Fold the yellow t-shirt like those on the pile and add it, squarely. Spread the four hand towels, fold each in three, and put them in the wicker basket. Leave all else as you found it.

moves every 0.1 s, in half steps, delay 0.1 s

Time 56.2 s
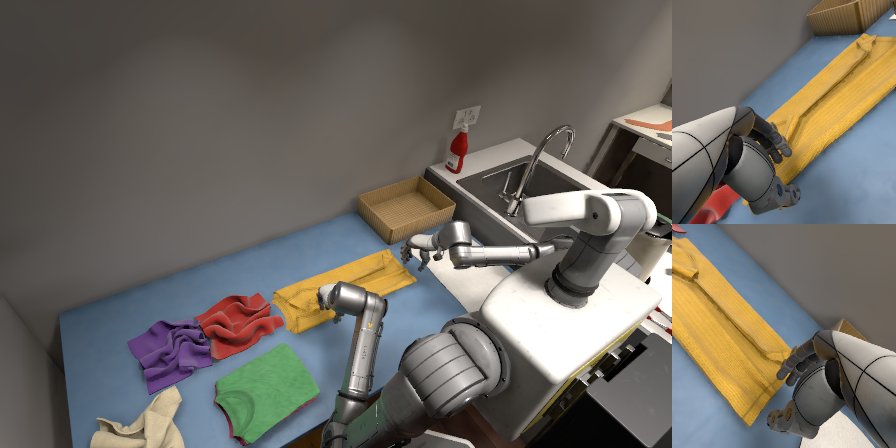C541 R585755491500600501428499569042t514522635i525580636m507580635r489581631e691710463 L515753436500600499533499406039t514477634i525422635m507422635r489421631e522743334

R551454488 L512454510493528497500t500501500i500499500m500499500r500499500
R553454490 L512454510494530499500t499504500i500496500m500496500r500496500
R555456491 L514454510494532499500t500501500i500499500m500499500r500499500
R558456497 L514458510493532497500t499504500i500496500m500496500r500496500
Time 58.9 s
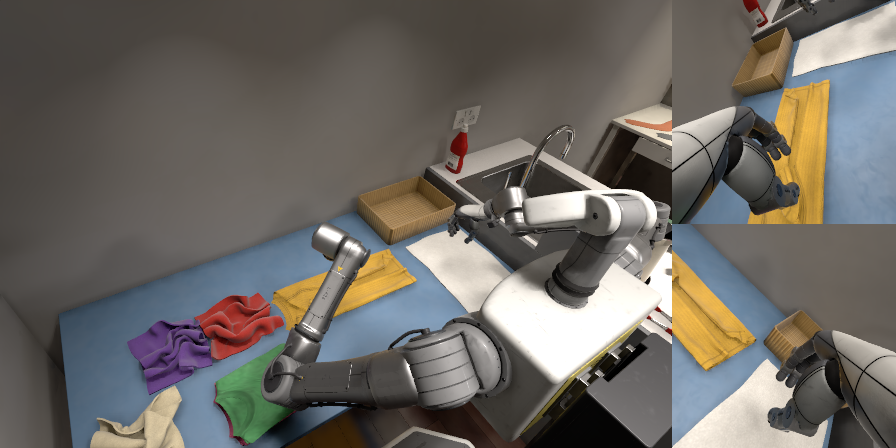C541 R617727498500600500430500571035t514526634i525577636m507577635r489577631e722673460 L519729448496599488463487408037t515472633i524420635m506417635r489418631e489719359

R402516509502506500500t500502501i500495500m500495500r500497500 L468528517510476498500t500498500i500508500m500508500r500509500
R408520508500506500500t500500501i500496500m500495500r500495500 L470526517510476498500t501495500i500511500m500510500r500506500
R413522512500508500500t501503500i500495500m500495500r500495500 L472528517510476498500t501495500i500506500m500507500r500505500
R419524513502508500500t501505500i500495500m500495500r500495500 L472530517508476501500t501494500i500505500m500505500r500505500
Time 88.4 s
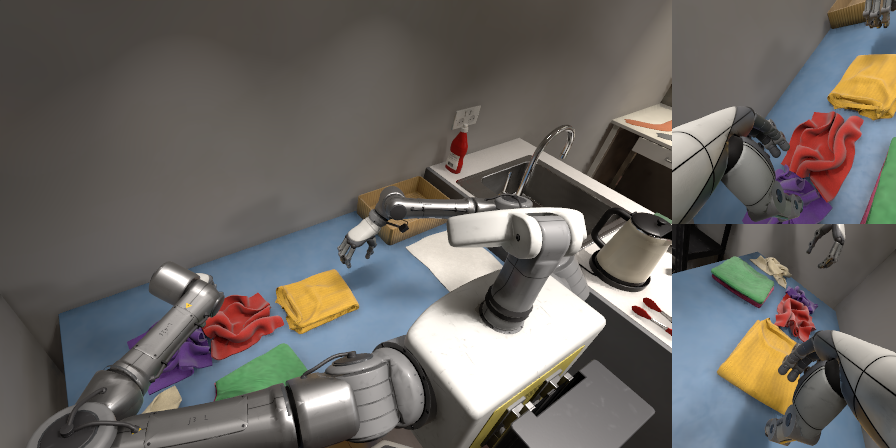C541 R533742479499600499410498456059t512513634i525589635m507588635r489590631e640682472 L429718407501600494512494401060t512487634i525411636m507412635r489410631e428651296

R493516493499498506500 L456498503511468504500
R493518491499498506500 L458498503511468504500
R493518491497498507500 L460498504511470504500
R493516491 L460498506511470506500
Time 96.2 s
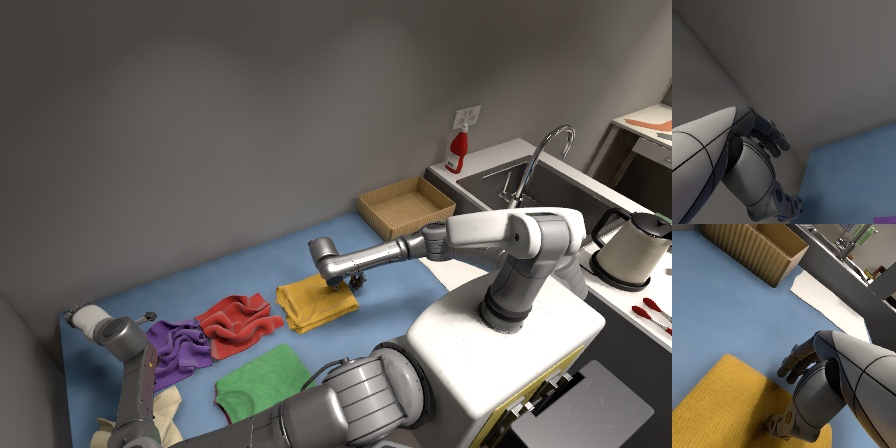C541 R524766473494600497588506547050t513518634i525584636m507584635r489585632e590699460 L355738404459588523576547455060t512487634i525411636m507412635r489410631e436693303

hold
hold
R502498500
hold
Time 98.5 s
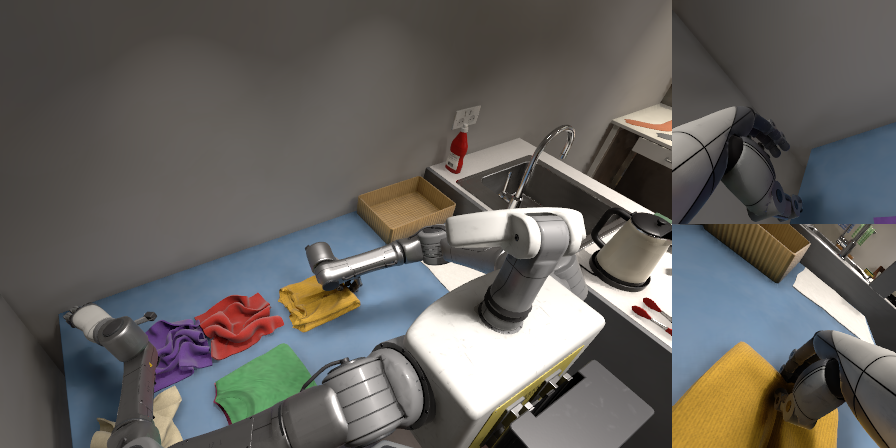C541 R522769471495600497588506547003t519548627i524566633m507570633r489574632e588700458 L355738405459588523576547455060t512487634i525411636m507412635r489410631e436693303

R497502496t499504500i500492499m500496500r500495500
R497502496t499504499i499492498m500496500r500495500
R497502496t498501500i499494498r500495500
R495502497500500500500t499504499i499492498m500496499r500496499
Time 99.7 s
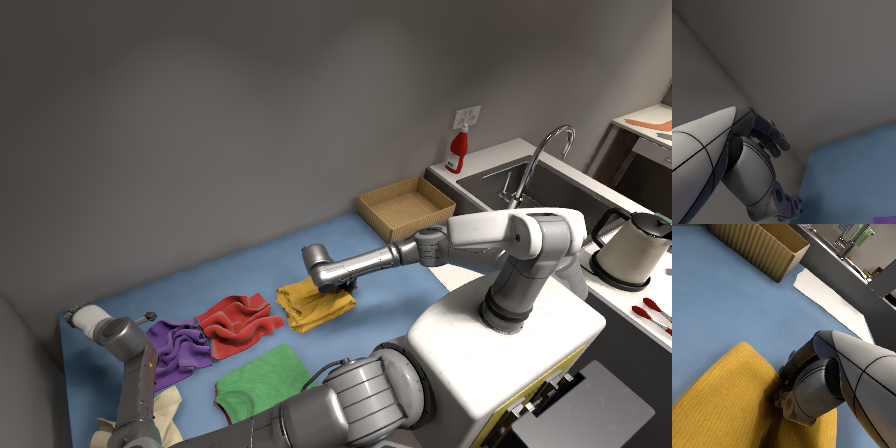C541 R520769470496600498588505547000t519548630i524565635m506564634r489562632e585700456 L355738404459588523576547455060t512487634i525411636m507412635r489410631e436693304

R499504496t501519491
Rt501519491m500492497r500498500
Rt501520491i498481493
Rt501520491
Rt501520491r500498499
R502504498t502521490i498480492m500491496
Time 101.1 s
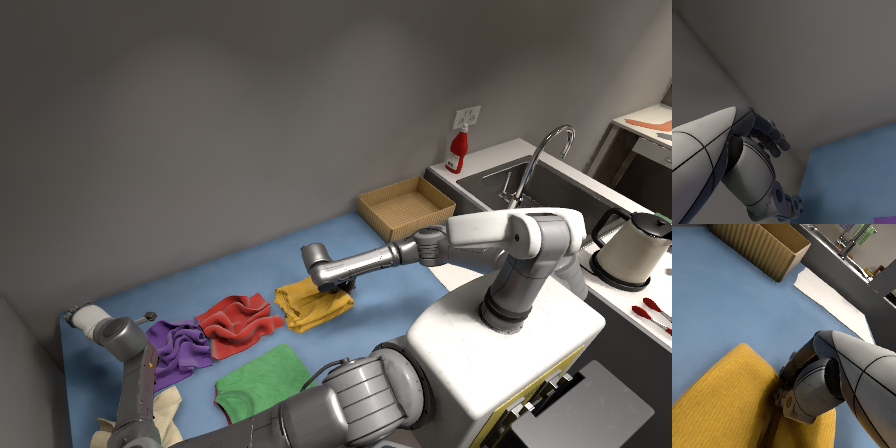C541 R519768470494600497588507547000t519548630i523565635m507563634r489559631e585700457 L354738405459588523576547455060t512487634i525411636m507412635r489410631e436693303

R493444495491498518500t502521490r500499500
R489444494489498518500t502522489m499491496r500498500
R487446492489498518500t502522489i497479492e513482516
R484448490491498518500t502522489
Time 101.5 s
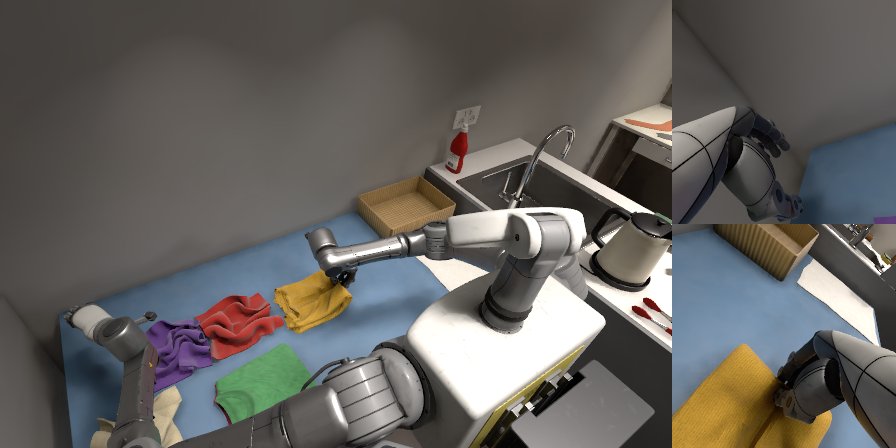C541 R516757468481598490586522547000t518548631i525564636m507563634r489558631e591698461 L355737404459588523576547455060t512487634i525411636m507412635r489410631e436693303

R482448489490498516500t502522489
R480448487490496514500t502523488i498479491m499491496e498478512
R478450487492496513500t502523488e495462519
R477450485492498513500t502523488e493454521
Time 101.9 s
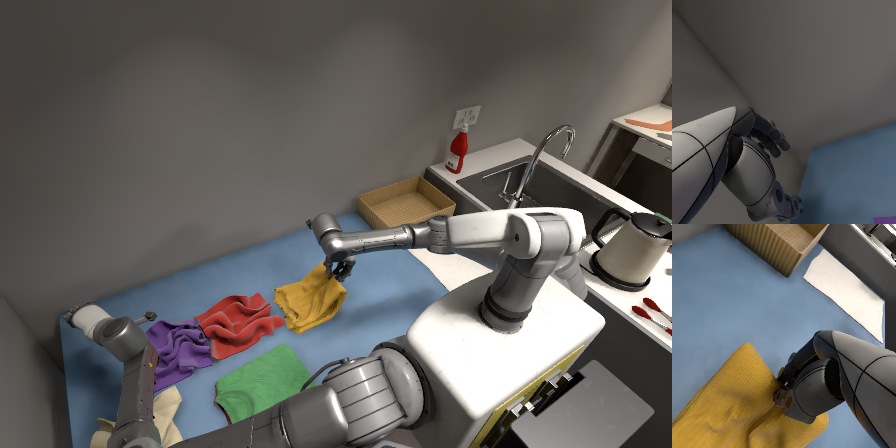C541 R511746466470594483582535546000t518548631i524564636m506561634r489557631e593694464 L355738404459588523576547455060t512487634i525411636m507412635r489410631e436693303

R477450485492498511500t502523488e491446522
R475450484494496511500t502523488e486452516
R475448486495494509500t502523488r500499500
R473450484495494509500t502523488e479460507
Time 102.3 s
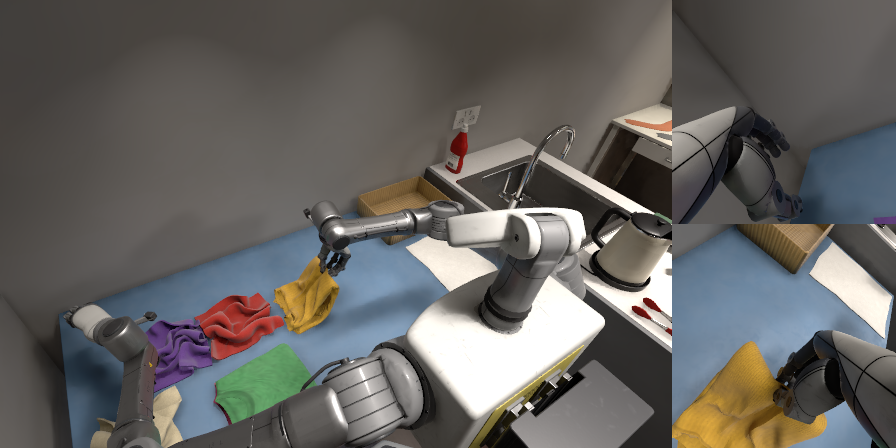C541 R505736463463590478577544546000t518548631i524563636m506561634r489557631e592684468 L355737405459588523576547455060t512487634i525411636m507412635r489410631e436693303

R471450482493494509500t502523488e477452510
R471450482495494507500t502523488e474460504
R471450482495494507500t502523488e473474498
R471452480495492507500t502523488e473468498
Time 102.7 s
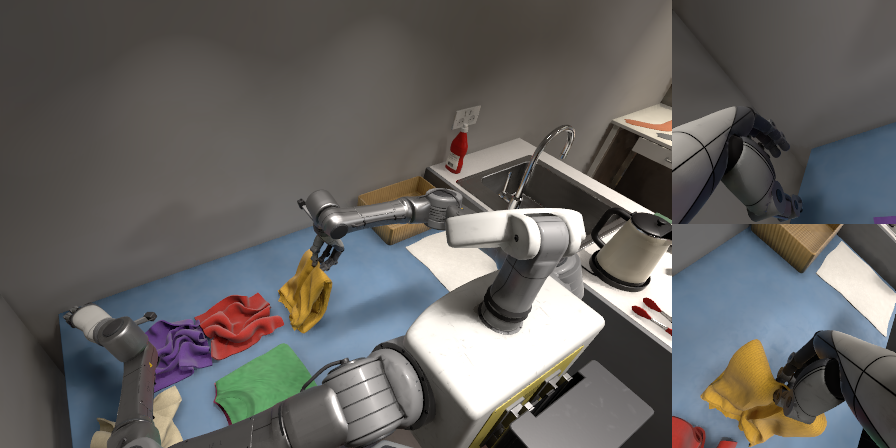C541 R499725459459587473573549548000t518548631i524563636m506561634r489556631e588676470 L355738404459588523576547455060t512487634i525411636m507412635r489410631e436693303

R475456482497490505500t502523488e474452502
R477458485498490502500t502523488e474454500
R480460487498488502500t502523488e477466497
R482462487498484502500t502523488
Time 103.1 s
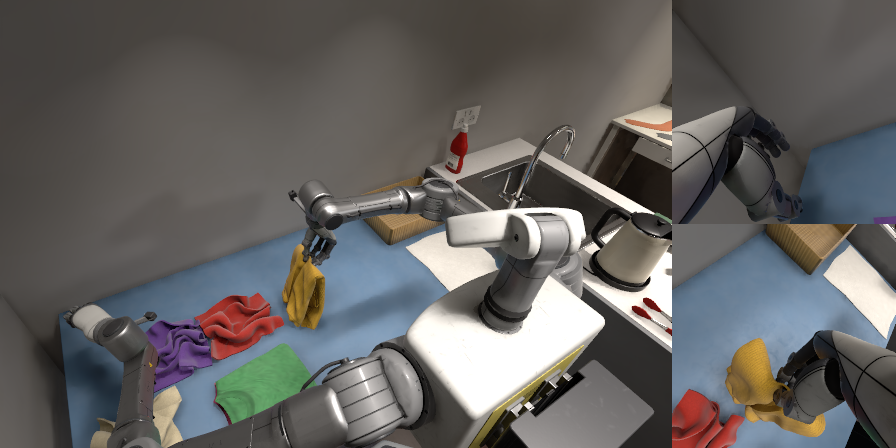C541 R492716455458585468568552551000t518548631i524563636m506561634r489556631e583667470 L355738404459588523576547455060t512487634i525411636m507412635r489410631e436693303

R486462486498478502500t502523488e481468497
R488462486498476502500t502523488e482454499
R492464485498472502500t502523488e486452500
R491466483498470502500t502523488
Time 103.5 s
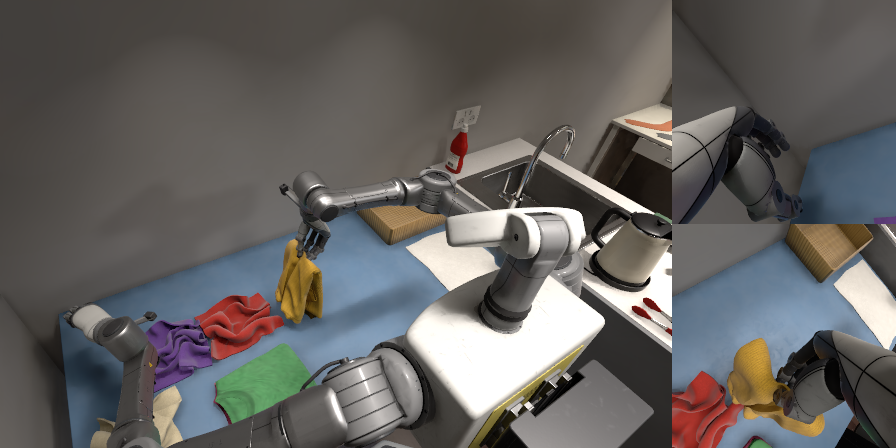C541 R488708452463584461558554561000t518548631i524563636m506561634r489556631e579657470 L355738405459588523576547455060t512487634i525411636m507412635r489410631e436693303

R491466483498468502500t502523488
R491470483500468502500t502523488
R493476481500468500500t502523488
R493482481500468500500t502523488
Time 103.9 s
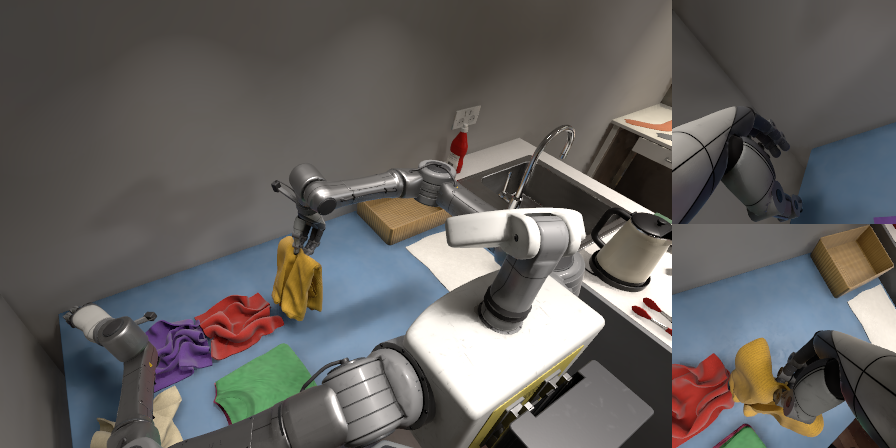C541 R486702448471584453544555571000t518548631i524563636m506561634r489556631e577654469 L355738404459588523576547455060t512487634i525411636m507412635r489410631e436693303

R491484481500470502500t502523488
R491486481500472502500t502523488
R491488481500474500500t502523488
R491488481500474500500t502523488
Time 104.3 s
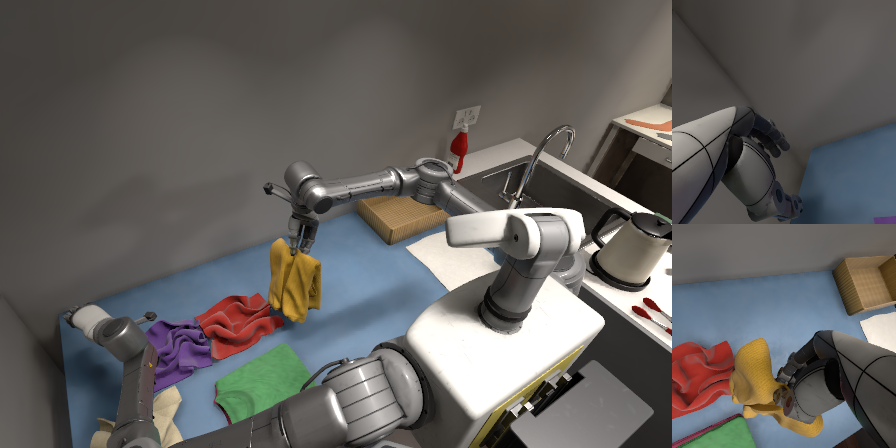C541 R484699444482584448527555579000t518548631i524564636m506561634r489556631e574652468 L355738404459588523576547455060t512487634i525411636m507412635r489410631e436693303

R491488479502472500500t502523488
R493488479502472502500t502523488
R493490479502472502500t502523488
R493490479502472502500t502523488
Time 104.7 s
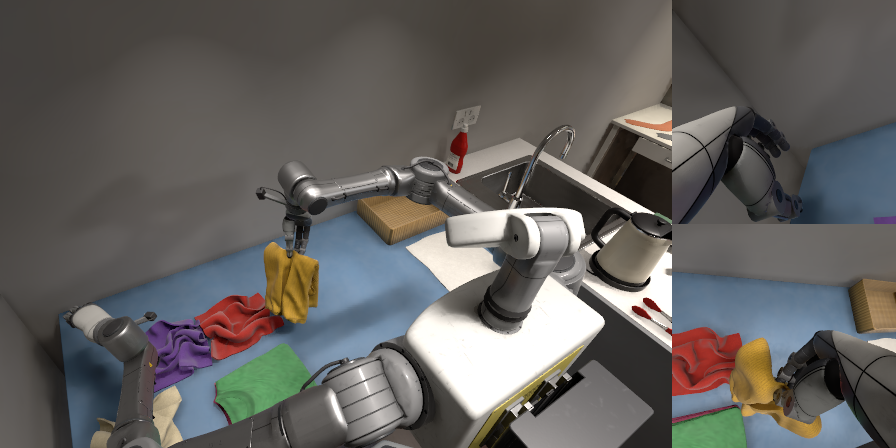C541 R482697440493584447511554584000t518548631i524564636m506561634r489556631e571650466 L354738404459588523576547455060t512487634i525411636m507412635r489410631e436693303

R492490477504474501500t502523488
R492492477504474501500t502523488
R492492475504472501500t502523488
R494492475504472501500t502523488
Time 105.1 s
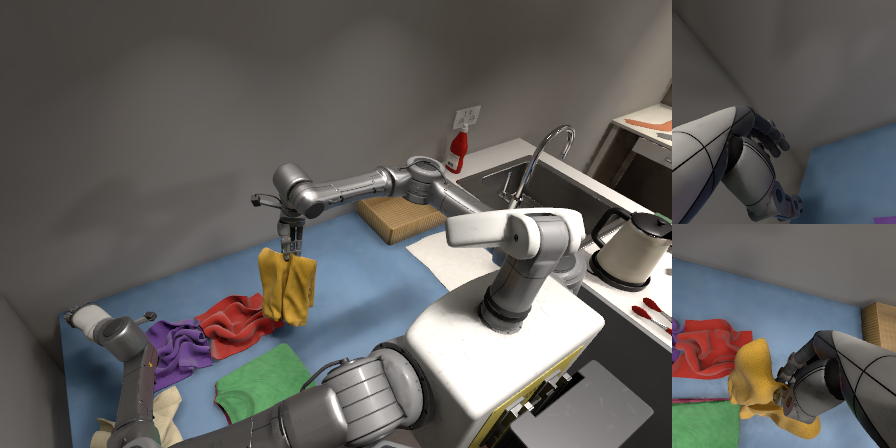C541 R480696436503586448493552585000t518548631i524564636m506561634r489556631e567649464 L355738405459588523576547455060t512487634i525411636m507412635r489410631e436693303

R494494477504474501500t502523488
R494494477504474501500t502523488
R496496476504476501500t502523488
R497496480504480501500t502523488
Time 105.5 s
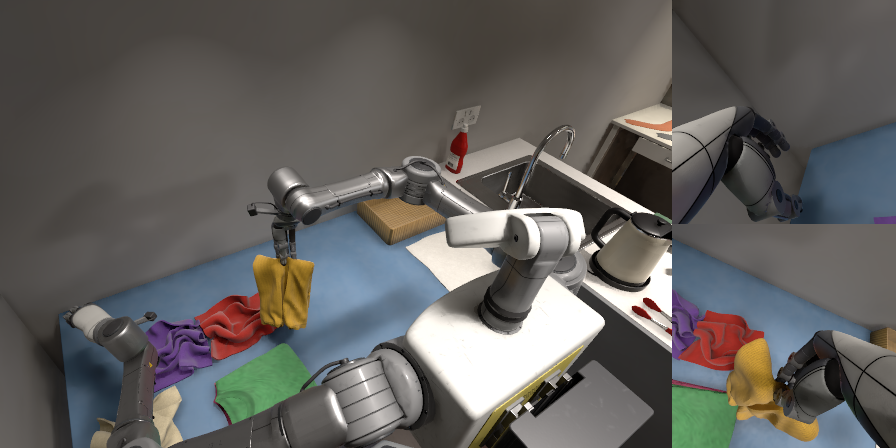C541 R479695431513587453476549584000t518548631i524564636m506561634r489556631e564647461 L355738404459588523576547455060t512487634i525411636m507412635r489410631e436693303

R500498488502488502500t502523489
Rt502523489
R504498499t502523488
Rt502523488i497478491
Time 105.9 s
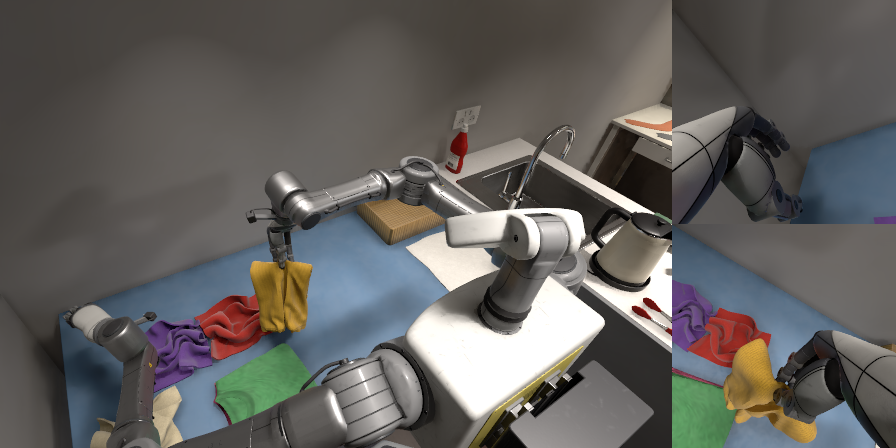C541 R478695428517588456468547582000t518549631i524564636m506561634r489556631e563647461 L355738404459588523576547455060t512487634i525411636m507412635r489410631e436693303

Rt502523488m500491496
Rt502523488
R504498497500496500500t502523489
R506498499502490500500t502523489
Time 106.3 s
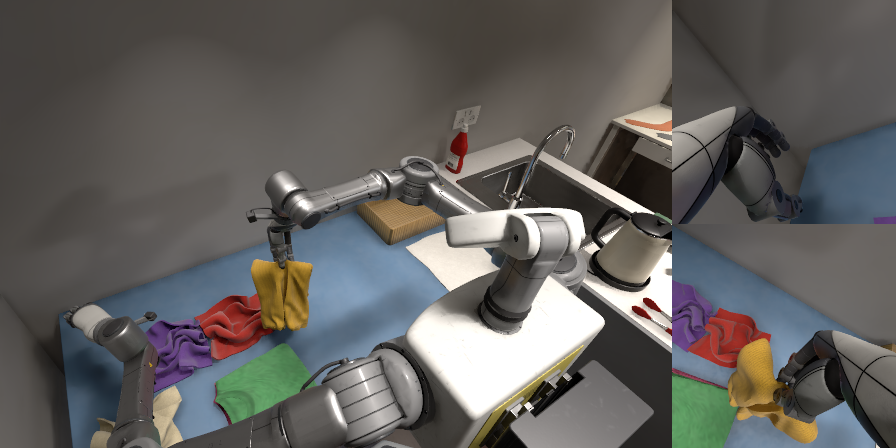C541 R478695428517588456468547582000t518549631i523564636m506560634r489556631e563647461 L355738405459588523576547455060t512487634i525411636m507412635r489410631e436693303

R510498498502484502500t502523488
R512498498502478502500t502523488r500499500e507494505
R512500498502474502500t502523488
R514498498504472501500t502523488
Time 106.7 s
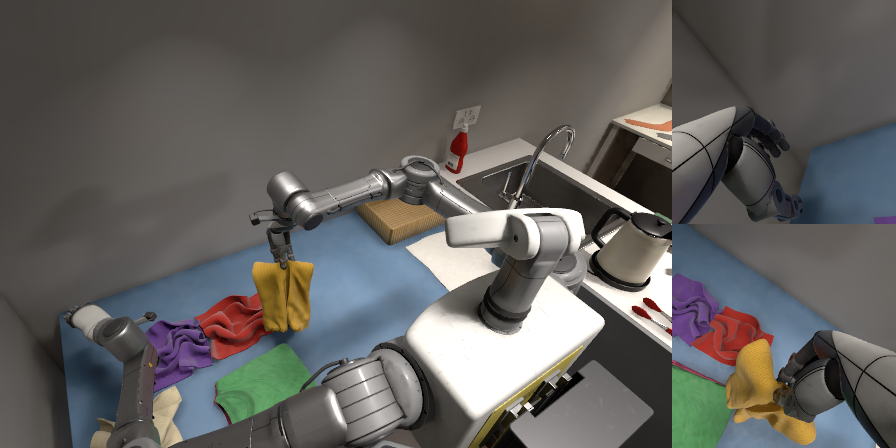C541 R479695428521589459459546579000t519549631i523564636m506560635r489556631e564647461 L355738404459588523576547455060t512487634i525411636m507412635r489410631e436693303

R514500496505472503500t502523488
R514500498503474504500t502523488
R514500498503474504500t502523488
R514498500503472504500t502523488
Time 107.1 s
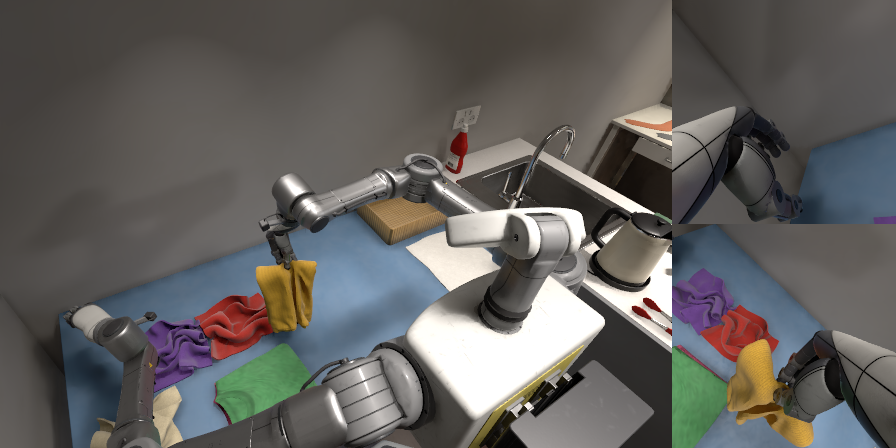C541 R481695428527590467443543570000t519549631i523564636m506560635r489556631e566646463 L355738404459588523576547455060t512487634i525411636m507412635r489410631e436693303

R514498500503472504500t502523488
R516500499503472504500t502523488
R516500498503472504500t502523488
R516500498503474504500t502523488
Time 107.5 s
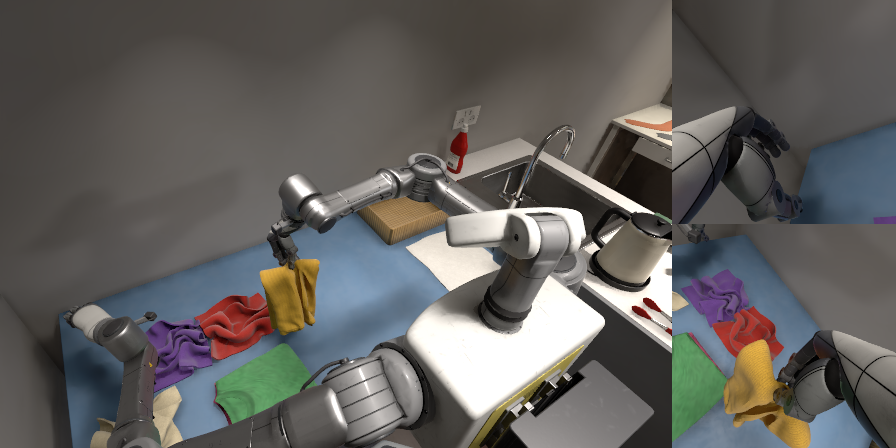C541 R484696429531592476427539556000t519549631i523564636m506560634r489556631e570647465 L355738405459588523576547455060t512487634i525411636m507412635r489410631e436693303

R516500498503474504500t502523488
R516500499503472504500t502523488
R516500499501472504500t502523488
R516500499501472504500t502523488
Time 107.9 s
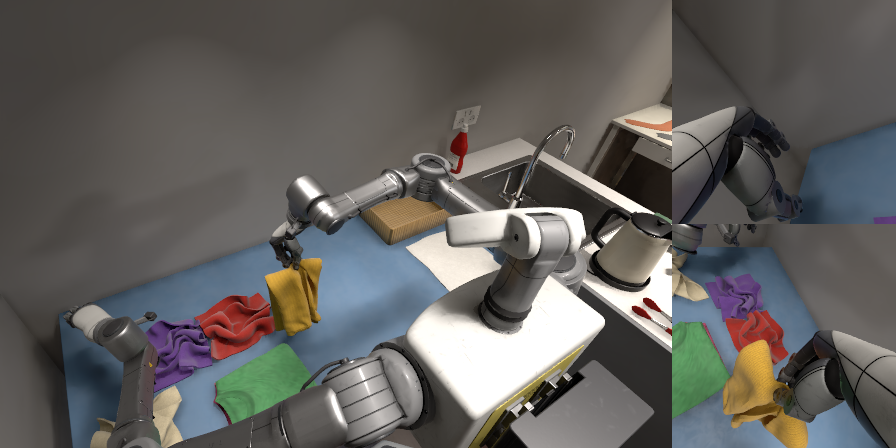C541 R487696429533593484416536541000t519549631i523565636m506560634r489556631e573648467 L355738404459588523576547455060t512487634i525411636m507412635r489410631e436693303

R516500499501472504500t502523488
R516500499501474504500t502523488
R518500501501474506500t502523488
R518500501501472506500t502523488
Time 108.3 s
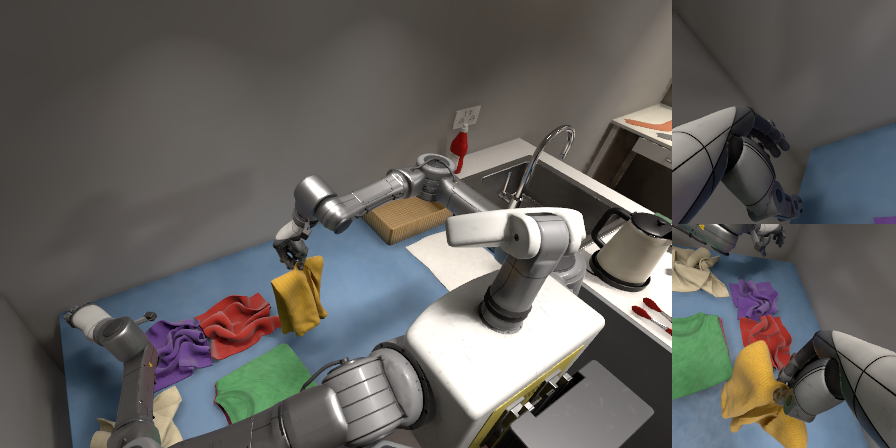C541 R489697429533594491409534525000t519549631i523565636m506560634r489556631e576649469 L355738404459588523576547455060t512487634i525411636m507412635r489410631e436693303

R520498501501472506500t502523488
R521500503501474504500t502523488
R521500503499474504500t502523488
R521500503499472504500t502523488
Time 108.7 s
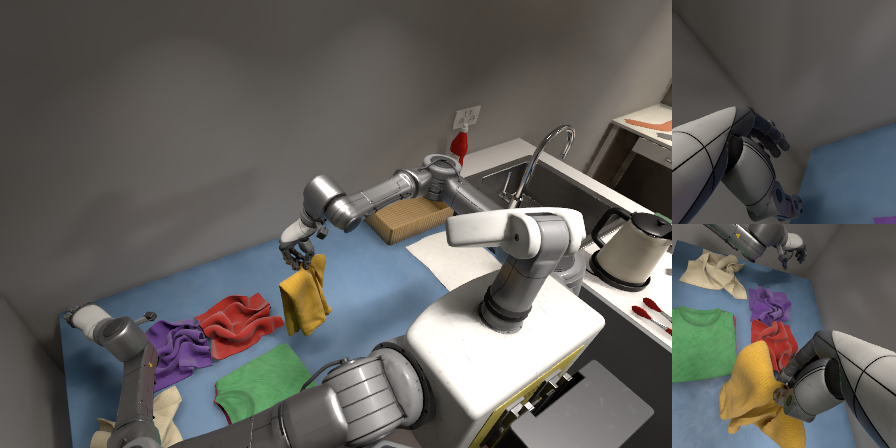C541 R493697430530595499405530505000t519549631i523565636m506560634r489555631e582652472 L355738404459588523576547455060t512487634i525411636m507412635r489410631e436693303

R520500501499472506500t502523488
R521502503499474506500t502523488
R521502503499474504500t502523488e519502507
R521500503499472504500t502523488
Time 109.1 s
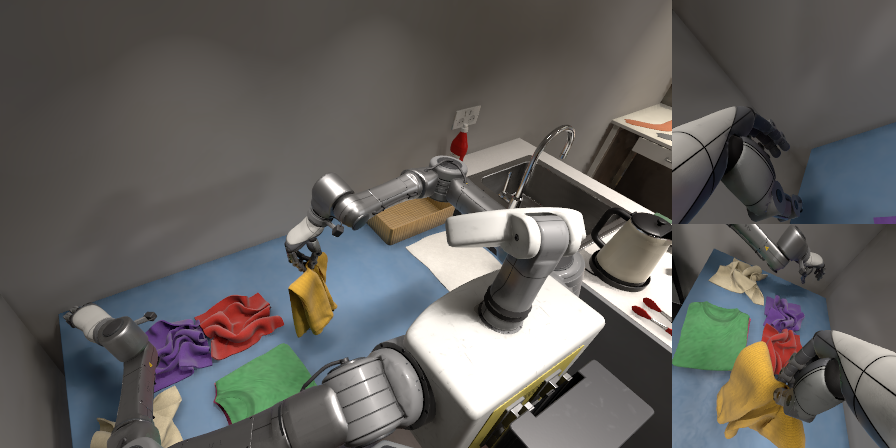C541 R496698431526597503404526488000t519549631i522565636m506560634r489555631e586653473 L355738404459588523576547455060t512487634i525411636m507412635r489410631e436693303

R519500503499472504500t502523488
R519502503499472504500t502523488
R518502501499472504500t502522488
R519500503497474505500t502522488i499476490
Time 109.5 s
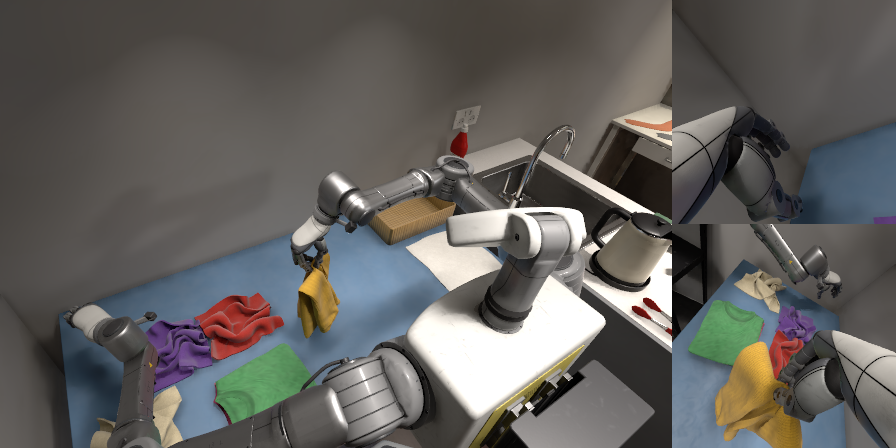C541 R500698432522597508408523468000t519549631i522565636m506560634r489555631e591654475 L355738404459588523576547455060t512487634i525411636m507412635r489410631e436693303

R517500503497474505500t502522488
R516502501499472504500t502522488
R514502502498472502500t502522489
R514502502496474503500t502522489
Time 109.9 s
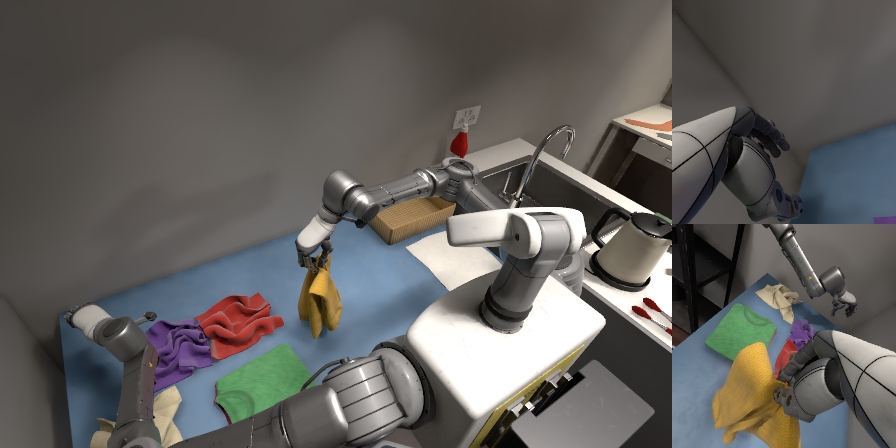C541 R502699433517598510416520450000t519550631i523565636m506560634r489555631e595656476 L355738405459588523576547455060t512487634i525411636m507412635r489410631e436693303

R514504502496474503500t502522489
R514504502496472503500t502522489
R514502502496472503500t502522489
R512502502496472503500t502522489
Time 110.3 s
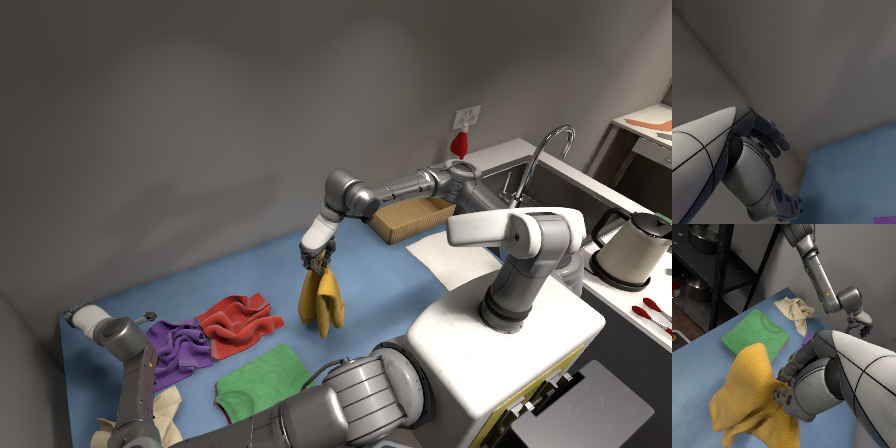C541 R505700433513599511427517433000t519550631i523565636m506560635r489555631e597657476 L355738404459588523576547455060t512487634i525411636m507412635r489410631e436693303

R511504502498476502500t502522489m500491496
R510502500498482502500t502522489
R508500501498488500500t502522489
Rt502522489
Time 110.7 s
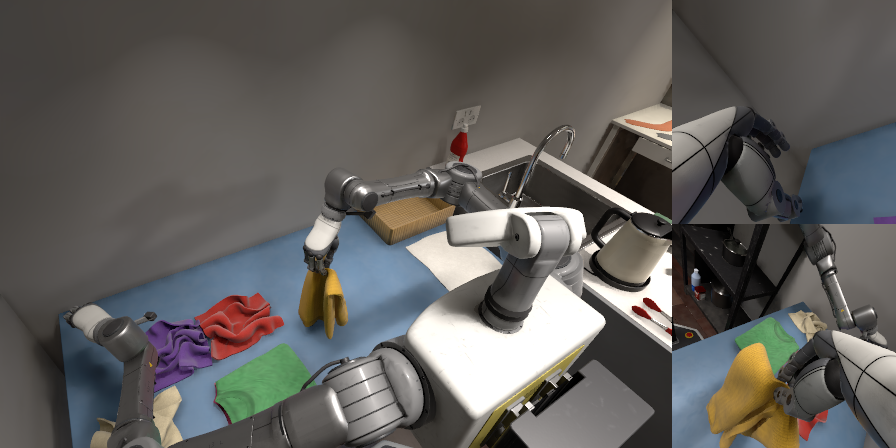C541 R506701434509599511440514422000t519550631i523565637m506560635r489555631e598659476 L355738405459588523576547455060t512487634i525411636m507412635r489410631e436693303

Rt502522488
Rt502522488
Rt502522488
Rt502522489
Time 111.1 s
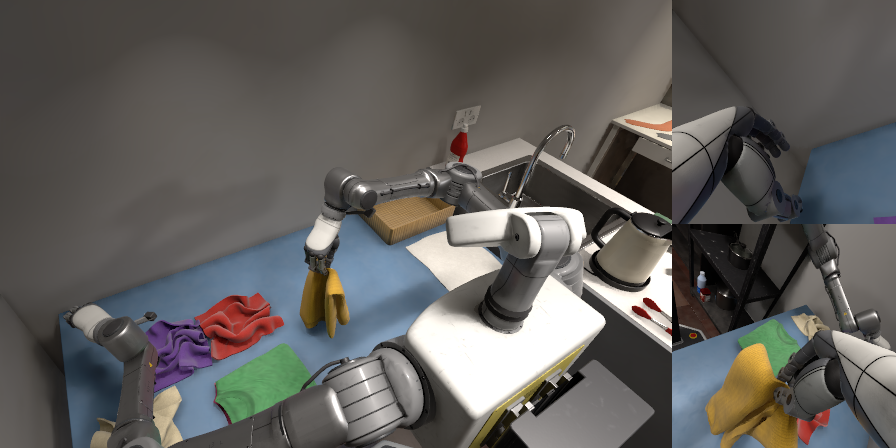C541 R507701434509599511442514420000t519550631i523565637m506560635r489555631e597659476 L355738404459588523576547455060t512487634i525411636m507412635r489410631e436693303

Rt502522489
Rt502522489
Rt502522488
Rt502522488
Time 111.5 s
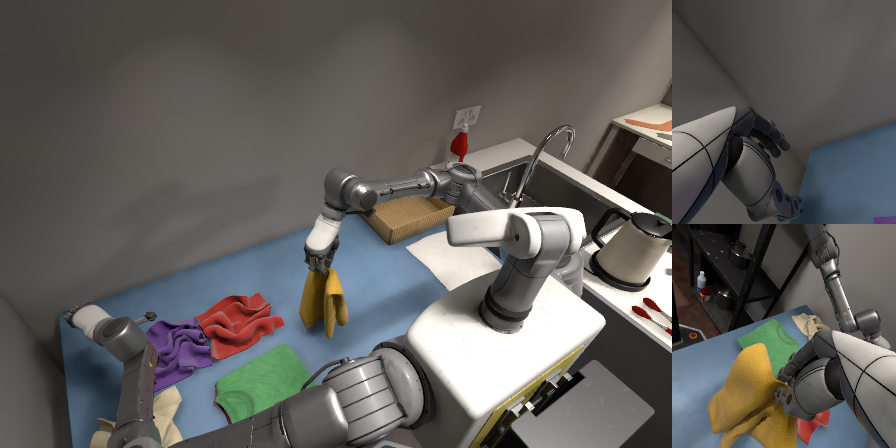C541 R507701434509599511441514420000t519550631i523565637m506560635r489555631e597659476 L355738404459588523576547455060t512487634i525411636m507412635r489410631e436693303

Rt502522488
Rt502522488
R504500497500498502500t502522489
R504504499498492502500t502522489
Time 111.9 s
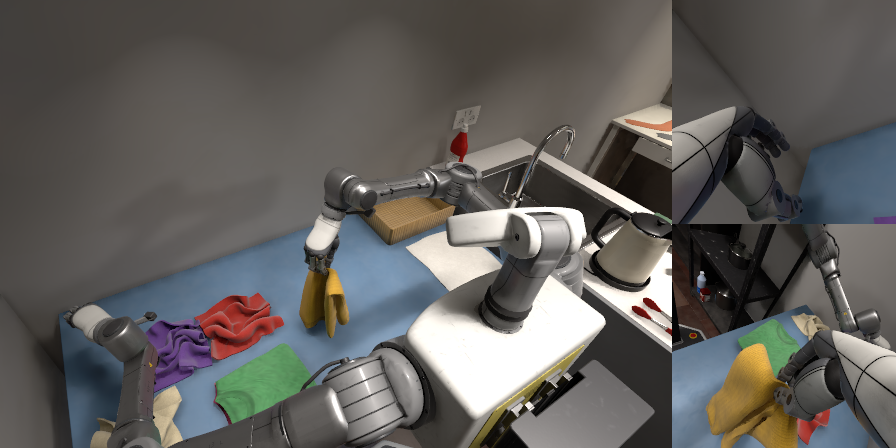C541 R507701434509599511442514420000t519550631i523565637m506560635r489555631e597659476 L355738404459588523576547455060t512487634i525411636m507412635r489410631e436693303

R506510499496488503500t502522489
R506520501495482505500t502522488
R509528503493478507500t502522488
R513532506491478506500t502522488r500499500
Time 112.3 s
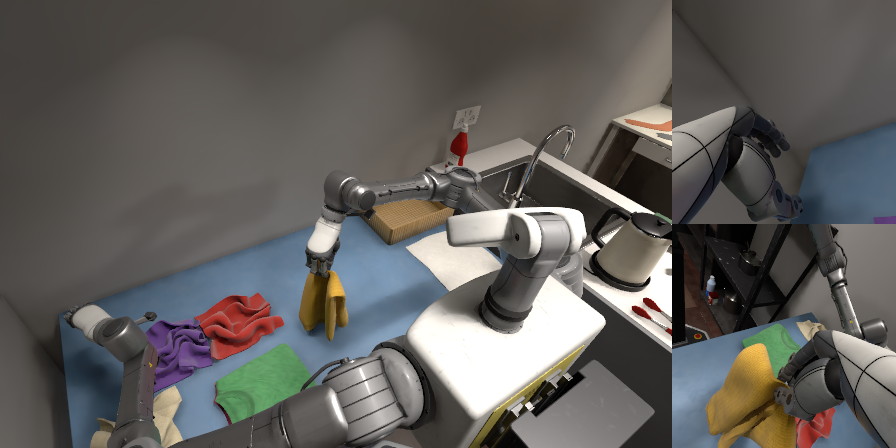C541 R507706434504600508452509413000t519550631i523565637m506560635r489555631e599664476 L355738404459588523576547455060t512487634i525411636m507412635r489410631e436693303

R518532509490482504500t502522489
R524534512490486504500t502522489
R529534516492488503500t502522489
R536536521492490503500t502522489
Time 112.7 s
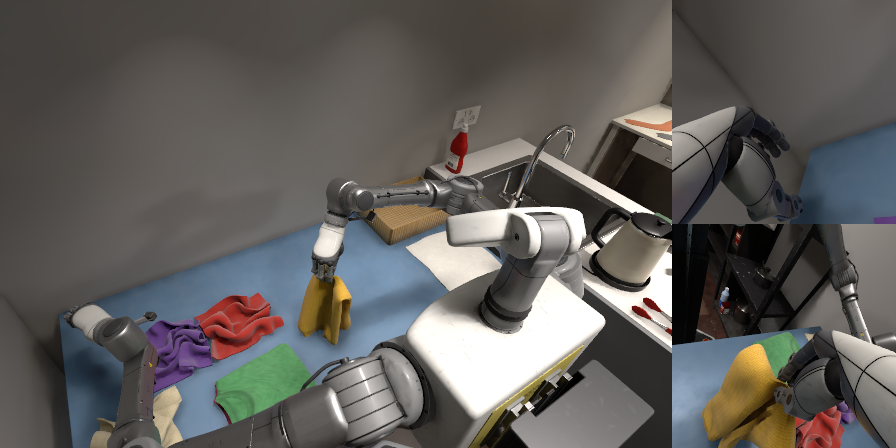C541 R511713437500600502462502408000t519551631i523565637m506560635r489555631e603670475 L355738405459588523576547455060t512487634i525411636m507412635r489410631e436693303

R538536520490492504500t502522489
R536536521492496503500t502522489i498475490
R533534519492498503500t502522488e532520499
R533532519t502522488
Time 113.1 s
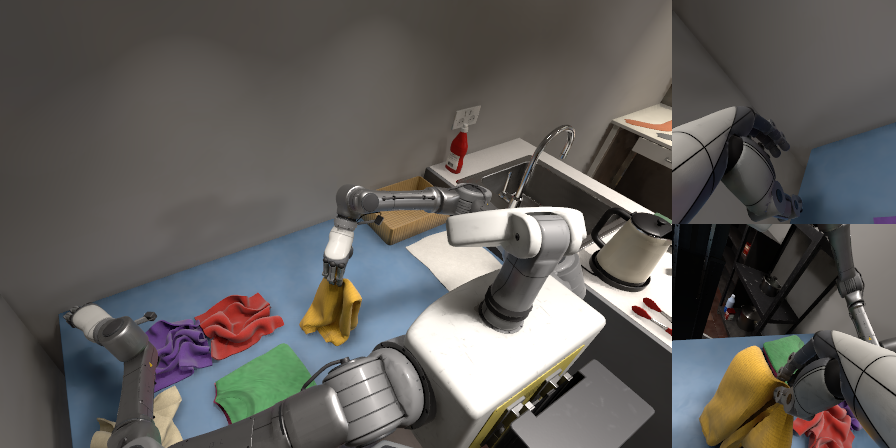C541 R517720441498600496465496406000t519551631i526564637m506561635r489555631e609675475 L355738405459588523576547455060t512487634i525411636m507412635r489410631e436693303

R533532519494500501500t502523488m500490495
R533532519494500501500t502523488
R533532519494500503500t502523488
R533532519496500503500t502523488
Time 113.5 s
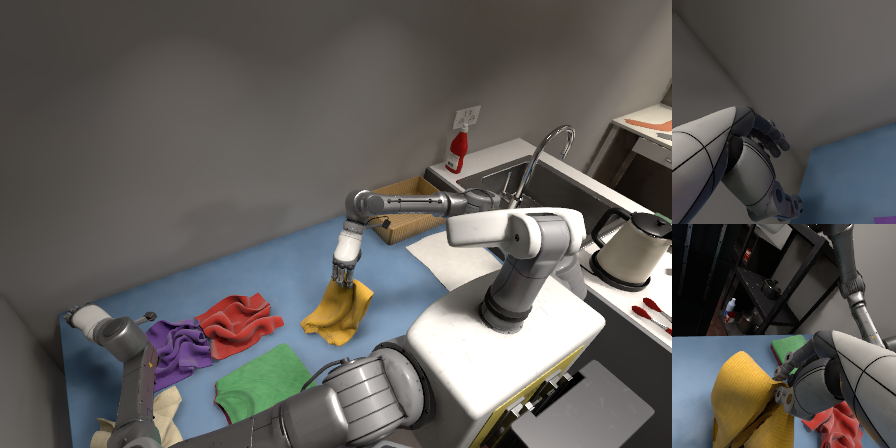C541 R523727445497600492466491407000t519551631i529563636m506561635r489555631e617679475 L355738404459588523576547455060t512487634i525411636m507412635r489410631e436693303

R535532519496500501500t502523488
R533532519496500501500t502523488
R533532519494500503500t502523488
R536532521494500503500t502523488
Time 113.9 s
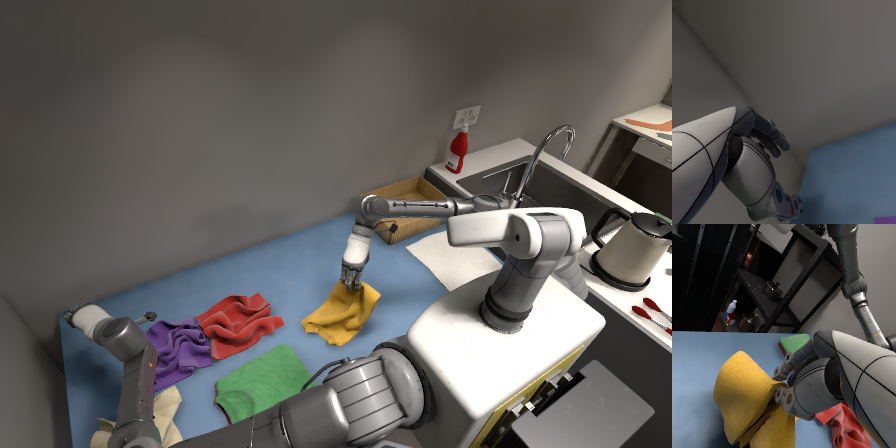C541 R530735449495599488466488407000t519551631i529563636m506561635r489555631e624683474 L355738404459588523576547455060t512487634i525411636m507412635r489410631e436693303

R535532519496500501500t502523488
R535532519496500501500t502523488
R533530519496500501500t502523488
R535530519496502503500t502523488
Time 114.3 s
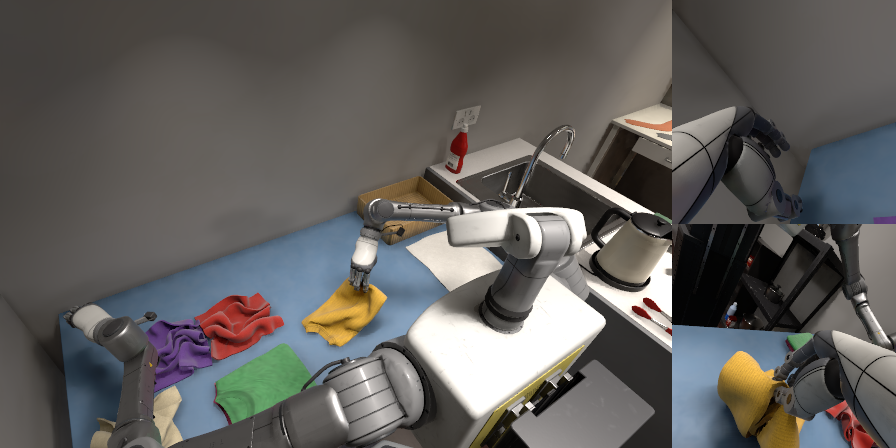C541 R538743453494599484466483408000t519551631i529562636m506561635r489555631e631687471 L355738404459588523576547455060t512487634i525411636m507412635r489410631e436693303

R534530521496502503500t502523488
R536532521494502501500t502523488e519510493
R536530521496502501500t502523488e517506495
R535530519496502501500t502523488e519508493
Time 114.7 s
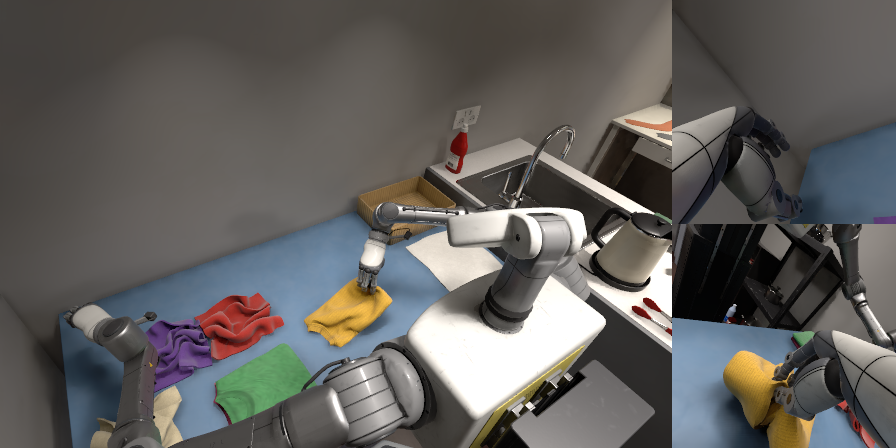C541 R544749457493598481464480409000t519551631i529562636m506561635r489555631e635689470 L355738404459588523576547455060t512487634i525411636m507412635r489410631e436693303

R535528519496502503500t502523488e517510491
R536528521496504503500t502523488
R538528520498504500500t502523488
R538528520498504500500t502523488
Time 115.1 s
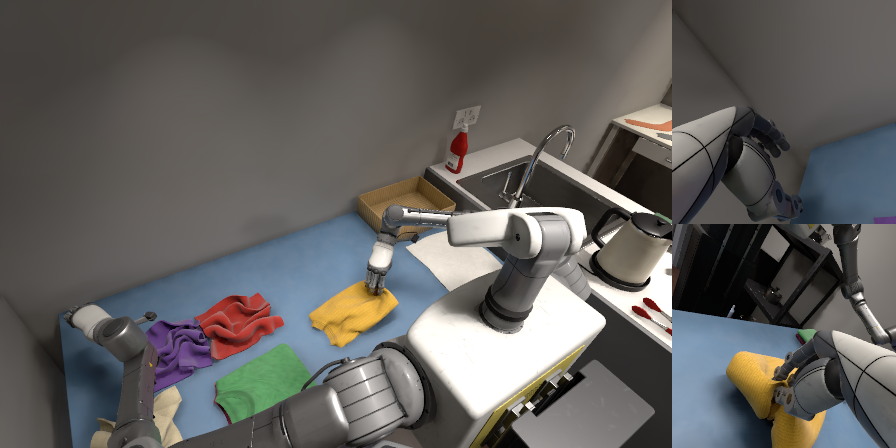C541 R551755462490597479463477410000t519551631i529563636m506561635r489555631e640691468 L355738404459588523576547455060t512487634i525411636m507412635r489410631e436693303

R538526520498504500500t502523488
R538526520498506500500t502523488
R536524521498506500500t502523488
R531520517498506502500t502523488
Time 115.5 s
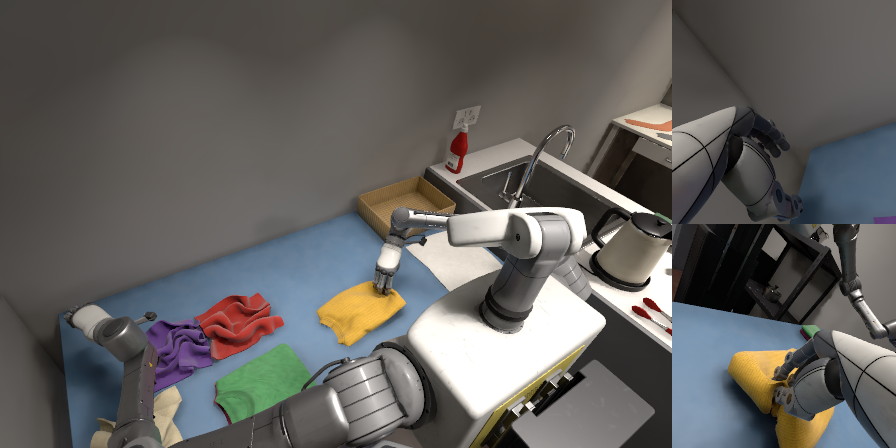C541 R559761467489597477459475412000t519551631i529563636m506561635r489555631e646693466 L355738404459588523576547455060t512487634i525411636m507412635r489410631e436693303

R524514512t502523488
R515508506t502523488
Rt502523488m500489495
Rt502523488
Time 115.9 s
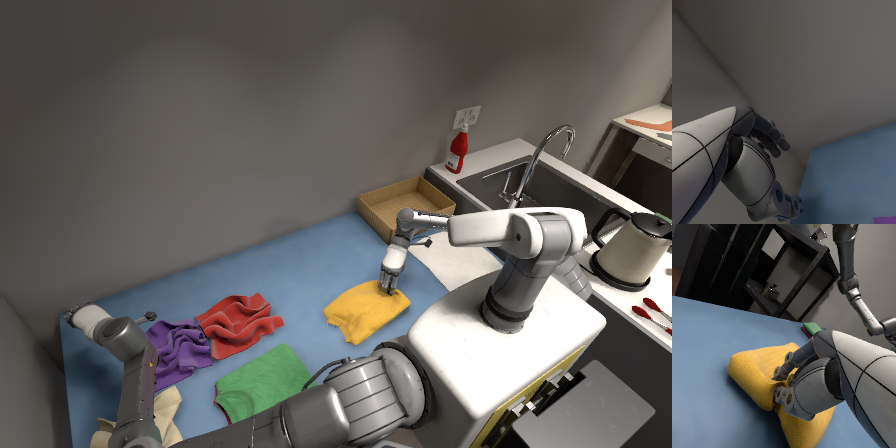C541 R562764469488597477458474413000t519551631i529562636m506560636r489555631e647694465 L355738404459588523576547455060t512487634i525411636m507412635r489410631e436693303

Rt502523488
Rt502523488r500499500
Rt502523488
Rt502520490i492480492m500490495r499500500
R502498500t500509496i494487495m500494497r500503500 L504496499
R502498500502502498500t498493502i496497498m501501499r500508500 L506494499500500498500i500501500r500501500
R502498500504502497500t497486503i499502499m501505500r500512500 L510490498499502494500
